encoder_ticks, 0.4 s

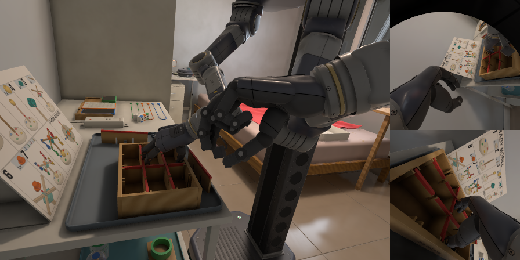R joints -39 54 -72 41 7 -92 75, 447 138 836, 8 -47 -88, 100 2 8, 76, tips 15 2 125, 24 95 126, 6 92 126, -10 40 64, -22 38 58. L joints 46 31 21 90 58 -115 -92, 422 440 1021, 50 -6 -87, -55 75 -36, 20, tips 15 -29 124, 24 -64 125, 7 -65 125, -10 -40 66, -21 -39 60. Torso joints 648. Base. Camera 545 689 1150, -30 -89 -35, -96 28 10
1604,2664,1233,2517,2129,996,2907,76,15,2,125,24,95,126,6,92,126,-10,40,64,-22,38,58,2572,2406,2286,3072,2709,739,1001,20,15,-29,124,24,-64,125,7,-65,125,-10,-40,66,-21,-39,60,648,0,0,2048

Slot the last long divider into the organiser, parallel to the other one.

1604,2665,1234,2516,2132,996,2905,72,15,4,124,24,90,125,6,84,125,-10,41,65,-21,39,59,2590,2419,2262,3054,2712,734,987,20,15,-28,124,24,-64,125,7,-65,125,-10,-40,66,-21,-39,59,648,0,0,2048
